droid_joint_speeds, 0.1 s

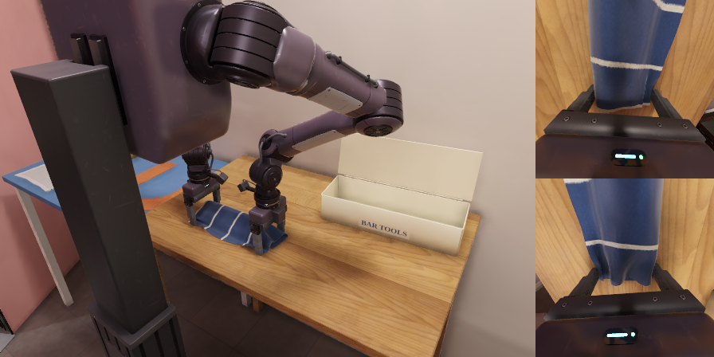R joints 60 23 -114 100 -58 -33 71, 282 -64 12, 0 0 -100, 100 4 0, 95. L joints 58 49 -114 110 -49 -34 55, 273 187 13, 0 0 -100, -100 -4 0, 97. Torso joints 929. Base. Camera -359 -604 659, 68 56 -48, 62 -78 -5

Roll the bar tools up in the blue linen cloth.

[0.00, 0.00, 0.01, -0.01, 0.00, 0.03, -0.02, 0.22, 0.00, -0.01, 0.00, -0.01, -0.03, -0.02, 0.02, 0.21, 0.000, 0.000, 0.000, 0.00]
